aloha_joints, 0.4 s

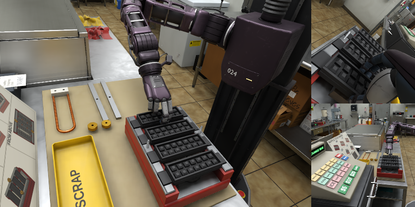R joints 107 58 -113 123 101 -34 -11, 425 -79 97, 5 13 -99, 35 92 14, 38, tips 12 15 104, 20 65 105, 5 65 105, -8 34 51, -17 33 47. Torso joints 577. Base. Camera 797 207 484, -62 -51 -60, -70 71 11
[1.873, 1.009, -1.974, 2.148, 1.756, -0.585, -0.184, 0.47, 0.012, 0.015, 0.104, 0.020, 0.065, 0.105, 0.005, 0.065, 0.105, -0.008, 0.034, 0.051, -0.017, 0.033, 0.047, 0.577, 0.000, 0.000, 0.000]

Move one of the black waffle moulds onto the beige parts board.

[1.896, 1.013, -1.947, 2.147, 1.793, -0.617, -0.188, 0.29, 0.017, 0.054, 0.088, 0.018, 0.043, 0.099, 0.004, 0.044, 0.098, -0.009, 0.034, 0.049, -0.017, 0.033, 0.045, 0.577, 0.000, 0.000, 0.000]
